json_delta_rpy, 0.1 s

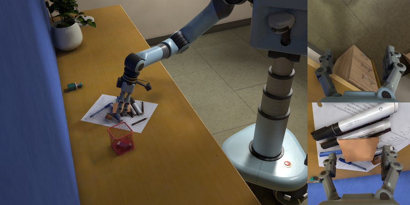R 519 -609 26, 23 -30 -93, 84 54 3, 94. L 613 241 82, -5 0 -100, 0 100 0, 104. Camera 1462 111 914, -69 -40 -60, -45 89 -7

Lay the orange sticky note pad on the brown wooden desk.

{}
